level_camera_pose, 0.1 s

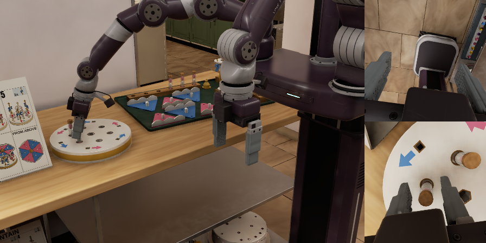R -362 589 1288, -26 96 -2, -7 0 100, 44. L 105 423 820, 0 100 0, -57 0 83, 94. Base. Camera 1466, -1 40 92, 100 2 0
R409647572474596498493500600044 L526606455500600500443500583094 B500500500

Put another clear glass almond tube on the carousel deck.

R409645572
